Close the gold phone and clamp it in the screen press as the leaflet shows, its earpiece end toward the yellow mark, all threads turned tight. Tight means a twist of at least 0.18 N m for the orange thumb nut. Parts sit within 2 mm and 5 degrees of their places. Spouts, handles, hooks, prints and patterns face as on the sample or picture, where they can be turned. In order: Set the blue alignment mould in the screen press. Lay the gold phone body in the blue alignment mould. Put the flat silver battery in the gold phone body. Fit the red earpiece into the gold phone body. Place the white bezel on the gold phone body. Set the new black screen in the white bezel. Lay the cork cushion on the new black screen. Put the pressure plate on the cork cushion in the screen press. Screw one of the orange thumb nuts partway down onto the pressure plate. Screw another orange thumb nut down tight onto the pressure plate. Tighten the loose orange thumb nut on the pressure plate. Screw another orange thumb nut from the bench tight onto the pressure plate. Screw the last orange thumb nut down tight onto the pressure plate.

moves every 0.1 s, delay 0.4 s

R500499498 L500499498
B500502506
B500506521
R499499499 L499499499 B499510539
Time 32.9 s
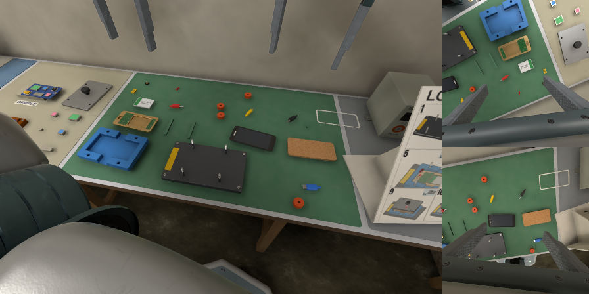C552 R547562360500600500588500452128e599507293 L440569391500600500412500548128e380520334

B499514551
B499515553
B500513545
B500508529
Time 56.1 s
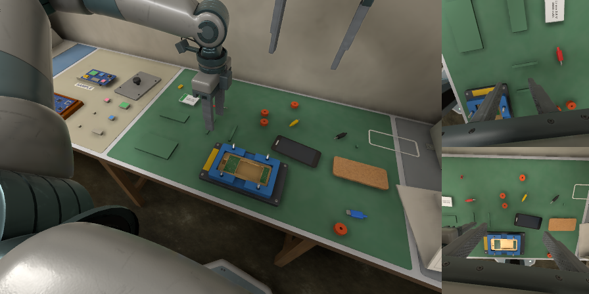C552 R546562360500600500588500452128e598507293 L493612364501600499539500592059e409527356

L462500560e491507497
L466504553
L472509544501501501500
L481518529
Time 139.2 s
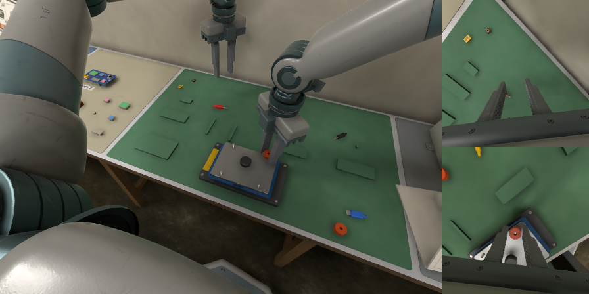C552 R534618331500600500565500424033e589498292 L502606412500600500586500551043e433527364

R501500499500424500500e518527505
R501499499500424500500
R501499499501424500500e514523504
R500499499501425500500
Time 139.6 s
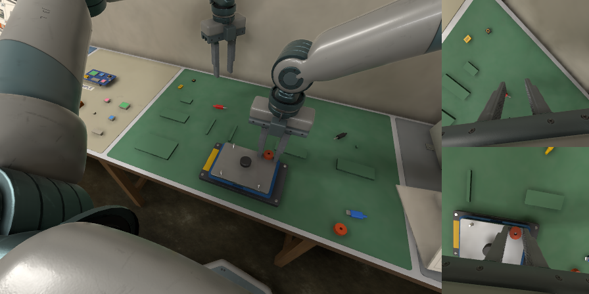C552 R534618331500600500600500496033e596506293 L502606412500600500586500551043e433527364

R500499499500425500500e511521503
R500500499500425500500
R500500499500425500500e509520503
R500499499501424500500
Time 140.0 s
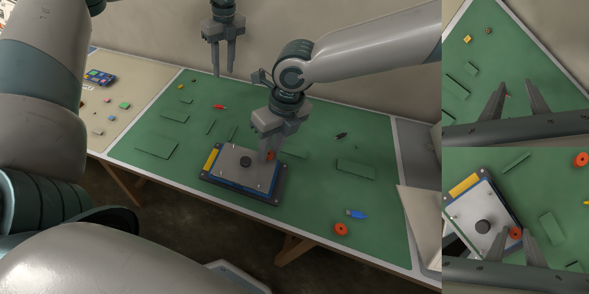C552 R534618331500600500569500572033e601514294 L502606412500600500586500551043e433527364

R500499498501424500500e507517502
R500499498501424500500
R500500499500425500500e506517502
R501499499500425500500
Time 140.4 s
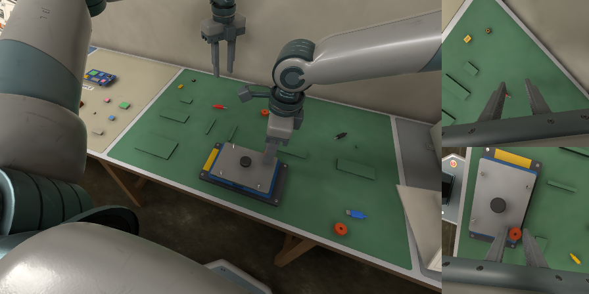C552 R534618331500600500504500600033e605520295 L502606412500600500586500551043e433527364

R501499499500425500500e504515502
R501499499501424500500
R500499499501424500500e504513501
R500500499501424500500
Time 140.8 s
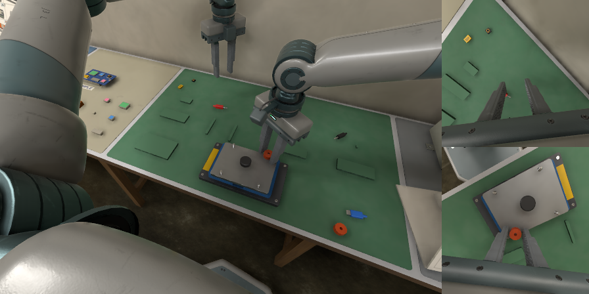C552 R534618331500600500428500569033e607525296 L502606412500600500586500551043e433527364

R500499499500425500500
R500499498500425500500e503512501
R501499498500437500500
R500499499500459500500
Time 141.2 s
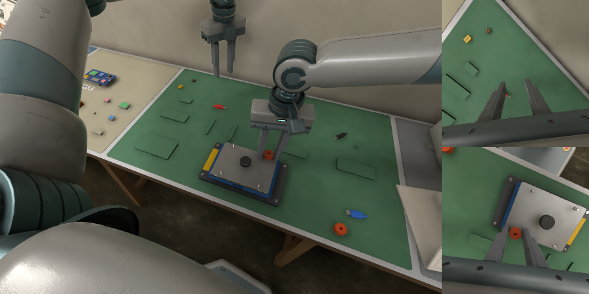C552 R534618331500600500402500482033e608529296 L502606412500600500586500551043e433527364

hold
R500499499500493500500
R500499499500498500485
hold
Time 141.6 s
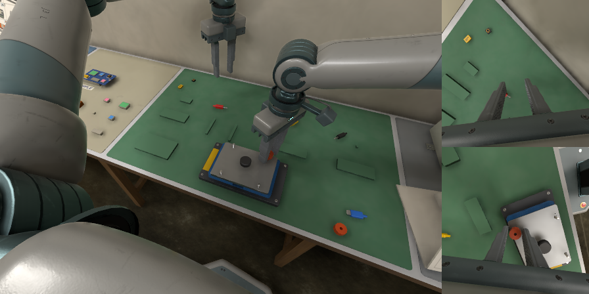C552 R534618331500600500437500422033e609532296 L502606412500600500586500551043e433527364

hold
hold
R501499498500513500500
R501500498500535500504
